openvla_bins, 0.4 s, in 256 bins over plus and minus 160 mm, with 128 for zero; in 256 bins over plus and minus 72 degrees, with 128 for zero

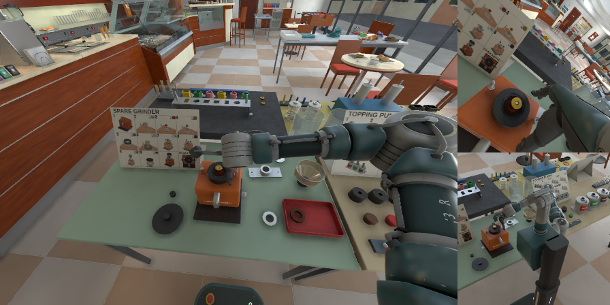R 7 58 559, 0 70 71, 3 -71 70, 96, tips 16 -12 123, 24 104 125, 7 106 125, -10 40 66, -22 39 60. Base. Head 6 46. Camera 631, 0 -69 -72

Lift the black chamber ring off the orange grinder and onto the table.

99 125 129 128 131 131 255 128 128 128 128 128 128 128 128 128 128 128 128 128 128 128 128 128 128 128 128
